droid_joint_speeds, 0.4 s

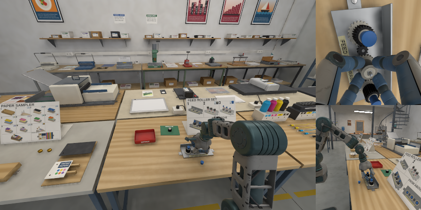R joints 79 -63 15 117 0 29 45, 502 -277 45, 31 -9 -95, 45 -86 23, 26, tips 0 -22 157, 23 0 157, 0 23 157, -23 0 157. Torso joints 564. Base. Camera 27 138 702, 84 -24 -49, -27 -96 0

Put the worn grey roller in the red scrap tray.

[-0.02, 0.03, -0.14, -0.06, 0.00, 0.20, -0.01, 0.93, 0.000, 0.000, 0.000, 0.000, 0.000, 0.000, 0.000, 0.000, 0.000, 0.000, 0.000, 0.000, 0.000, 0.000, 0.000, 0.000]
